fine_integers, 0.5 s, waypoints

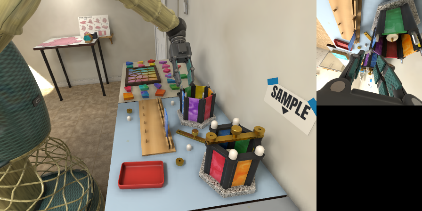R 809 -65 191, 1 -71 -70, 100 1 0, 36. Camera 650 -689 480, 7 84 -53, 99 -11 -5
80856,-6452,19119,17476,17660,-7277,3602

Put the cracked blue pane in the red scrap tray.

80917,-6273,17247,17423,17651,-7366,1800
